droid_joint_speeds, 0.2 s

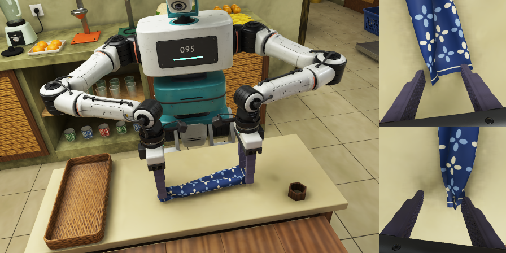R joints 84 33 -88 101 84 -89 -26, 454 -125 30, 1 0 -100, 100 6 1, 65. L joints 83 37 -88 106 84 -90 -17, 434 140 31, 0 0 -100, -100 -7 0, 62. Torso joints 281. Base. Camera 1141 -35 694, -83 2 -55, 7 99 -8

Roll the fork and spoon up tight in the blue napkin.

[-0.07, -0.01, -0.04, 0.00, -0.05, 0.04, 0.01, 0.28, -0.07, 0.01, -0.04, 0.05, -0.09, 0.06, 0.05, 0.21, 0.001, 0.000, 0.000, 0.00]
